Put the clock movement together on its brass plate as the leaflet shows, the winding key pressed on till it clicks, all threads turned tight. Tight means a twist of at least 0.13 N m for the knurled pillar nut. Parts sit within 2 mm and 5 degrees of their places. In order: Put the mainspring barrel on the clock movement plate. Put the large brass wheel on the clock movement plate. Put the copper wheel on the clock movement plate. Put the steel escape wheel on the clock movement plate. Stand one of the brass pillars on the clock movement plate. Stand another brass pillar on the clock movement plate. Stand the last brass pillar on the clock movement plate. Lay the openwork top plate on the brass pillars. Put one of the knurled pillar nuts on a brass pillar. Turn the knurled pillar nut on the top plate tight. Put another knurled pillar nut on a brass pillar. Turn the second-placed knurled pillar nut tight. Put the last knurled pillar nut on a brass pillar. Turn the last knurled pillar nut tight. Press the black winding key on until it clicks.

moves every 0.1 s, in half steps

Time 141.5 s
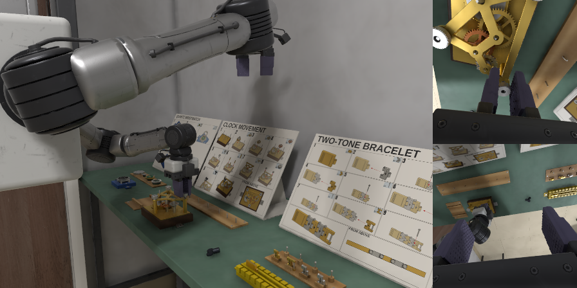C510 R527496504500600500554500416094e514473427 L472586510500600500584500554018e401552549

L511506504500618500500
L511504501500620500500e516466515
L511504498500620500500e516466515
L510504496500620500500e518470511
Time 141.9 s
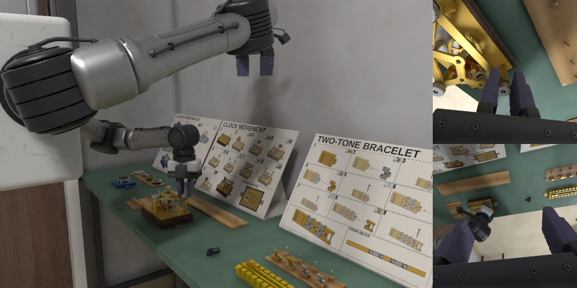C510 R527496505500600500554500416094e514473427 L475586511500600500595500469018e404545552

L509504495502620499500
L508504493502620499500
L505504490500620500500
L504504489500620500500
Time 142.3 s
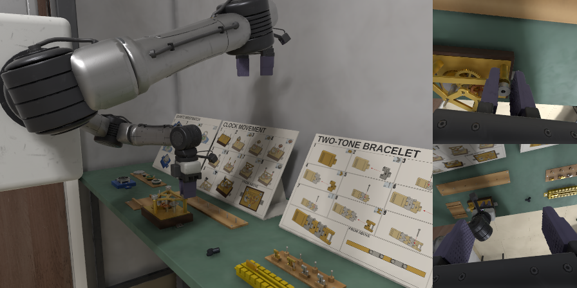C510 R527496505500600500554500416094e514473427 L476586509500600500537500407018e408540554

L501504489500620500500
L499504490500620500500e512474508
L496504490500620500500e508474509
L493504492500620500500e507476508
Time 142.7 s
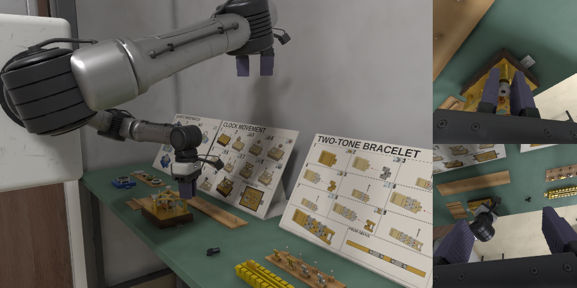C510 R527496505500600500554500416094e514473427 L476586507500600500451500413018e410535555

L492504494500620500500e504476507
L490504495500620500500
L489504496500622500500
L489504499500622500500
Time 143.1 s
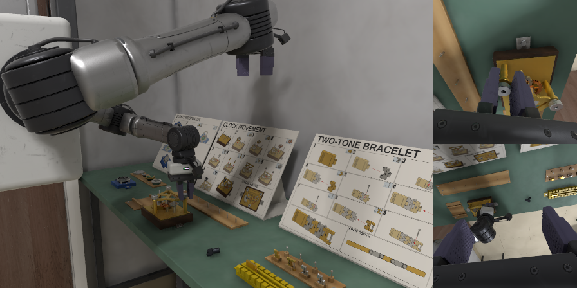C510 R527496505500600500554500416094e514473427 L474586505500600500404500472018e411530557

L489504502500620500500
L488504505500620500500
L491504508500620500500
L492504509500620500500e499472508
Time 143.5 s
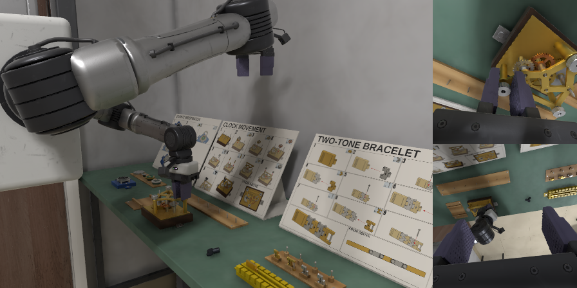C510 R527496505500600500554500416094e514473427 L472586506500600500424500566018e411526558

L494504511500620500500
L496504511500620500510
L498504513500620500508
L501504513500612500500
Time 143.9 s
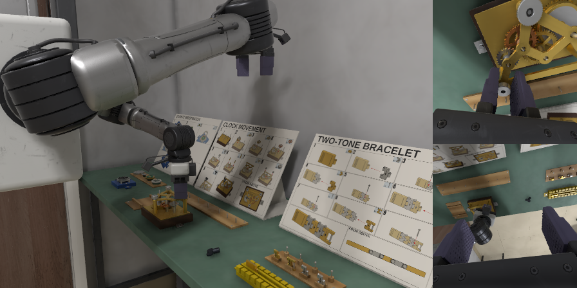C510 R527496505500600500554500416094e514473427 L471587508500600500503500600023e410521560

L502500506500572500500
L501498502
L500500500500504500500
hold
